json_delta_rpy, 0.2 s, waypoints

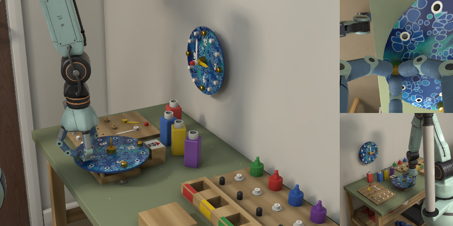R 271 -58 66, 1 0 -100, 87 -49 0, 10, tips 0 -14 133, 11 6 133, -11 5 133. Base. Camera -145 -1325 779, 43 81 -41, 88 -47 1

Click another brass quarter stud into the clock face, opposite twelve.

{"arm": {"position": {"x": 8.2, "y": 0.3, "z": -17.9}, "rotation": {"roll": 0.1, "pitch": 0.1, "yaw": 0.9}, "grip": 0.11, "thumb": {"thumb_x": 0.0, "thumb_y": 22.0, "thumb_z": -19.0}, "index": {"index_x": -28.1, "index_y": -15.5, "index_z": -31.2}, "middle": {"middle_x": 28.8, "middle_y": -15.6, "middle_z": -32.2}}, "base": {"forward": -0.4, "left": -0.3, "turn_left": 0.0}}
